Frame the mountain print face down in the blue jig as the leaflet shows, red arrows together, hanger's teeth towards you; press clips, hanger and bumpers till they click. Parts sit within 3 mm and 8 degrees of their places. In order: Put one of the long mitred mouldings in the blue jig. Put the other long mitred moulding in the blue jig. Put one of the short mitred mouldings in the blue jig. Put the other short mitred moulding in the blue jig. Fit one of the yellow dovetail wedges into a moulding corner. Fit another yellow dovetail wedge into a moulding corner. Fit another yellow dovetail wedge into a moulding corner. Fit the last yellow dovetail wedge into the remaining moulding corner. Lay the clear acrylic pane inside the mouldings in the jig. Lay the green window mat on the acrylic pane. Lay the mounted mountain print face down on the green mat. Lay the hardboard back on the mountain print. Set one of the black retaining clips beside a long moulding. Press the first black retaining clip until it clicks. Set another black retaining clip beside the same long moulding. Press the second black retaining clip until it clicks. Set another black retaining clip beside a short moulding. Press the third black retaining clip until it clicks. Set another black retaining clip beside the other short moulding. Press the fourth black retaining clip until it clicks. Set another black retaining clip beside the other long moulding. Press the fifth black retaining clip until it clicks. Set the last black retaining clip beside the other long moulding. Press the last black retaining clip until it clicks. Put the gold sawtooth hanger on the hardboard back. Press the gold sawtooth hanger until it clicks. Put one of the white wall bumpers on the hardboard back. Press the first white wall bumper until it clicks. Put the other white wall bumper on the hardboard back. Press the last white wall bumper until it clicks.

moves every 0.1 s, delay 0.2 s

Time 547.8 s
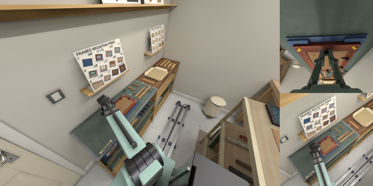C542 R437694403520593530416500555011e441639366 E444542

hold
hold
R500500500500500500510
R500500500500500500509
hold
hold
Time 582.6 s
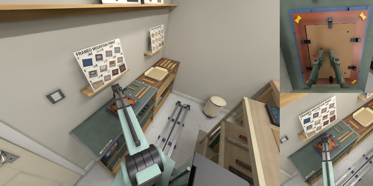C542 R452695432510598516584500445022e455637400 E444542

R517482530500493500500
R526484547499489500500
R532489558499486500500
R537495565499483500500
R539500567499482501500
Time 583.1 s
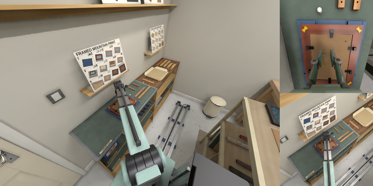C542 R458689443509598516588500453024e462632412 E444542

R539504568499482501500
R539505568499482500500
R539506568500482500500
R539505567500481500500
R539505567500480500500
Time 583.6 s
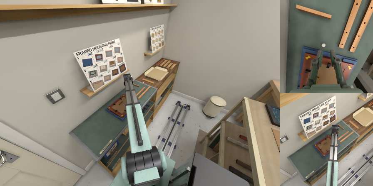C542 R474689471503599516597500478024e477632440 E444542

R539505567500480500500
R539505568500480500500
R539505568501479500500
R539506568501479500500
R539507567501479500500
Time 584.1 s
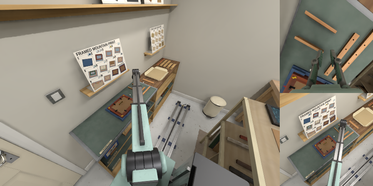C542 R490692500498599516600501507024e494634469 E444542

R537510564501480500500
R534514560501481500500
R529517551501484500500
R523517541501487500500
R516514528501491500500
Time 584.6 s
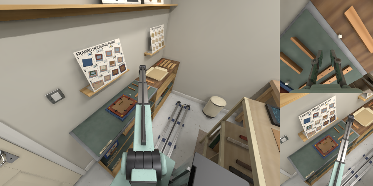C542 R505696528493599515593501536024e510639496 E444542

R511510518501494500500
R505506509
hold
hold
hold
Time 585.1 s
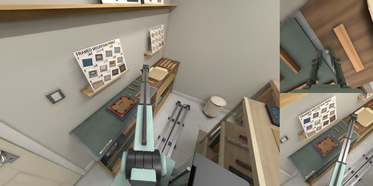C542 R511701538491598515589501546024e515643504 E444542

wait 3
R500505501
R500509501
R500512501
R500510501
hold
